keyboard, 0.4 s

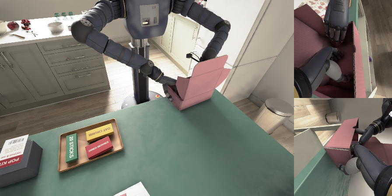R 145 523 535, 28 74 -61, 90 0 43, 17, tips 16 34 123, 21 68 125, 4 65 126, -12 62 122, -28 63 110. L 252 542 606, 1 100 -1, 62 1 79, 72, tips 15 -3 124, 21 -90 125, 4 -90 125, -13 -92 121, -28 -91 109. Base. Camera 1419, 0 70 72, 100 0 0

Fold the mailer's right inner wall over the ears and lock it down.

R> a2 r3 s2 x17 thumb 0 5 -2 index 0 -3 -1 middle 1 -3 -1 ring 0 -1 0 little 0 -1 0 L> x2
